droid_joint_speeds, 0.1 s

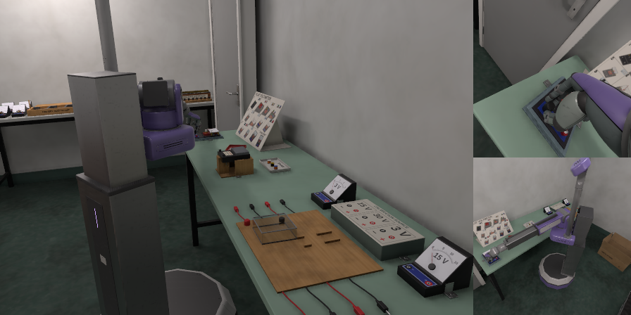R joints -49 79 296 -36 -64 72, 661 570 45, 0 0 -100, 98 -20 0, 16, tips 13 32 121, 24 63 123, 6 64 123, -8 28 66, -17 31 56. Torso joints 696. Base. Camera -777 -1274 606, 67 68 -31, 71 -71 -4

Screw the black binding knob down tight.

[0.16, -0.04, -0.103, 0.51, 0.87, -1.56, 0.81, 0.000, 0.000, 0.000, 0.001, 0.013, 0.000, 0.000, 0.000, 0.000, 0.000, 0.000, 0.000, 0.000, 0.000, 0.000, 0.000, 0.000, 0.000, 0.00]
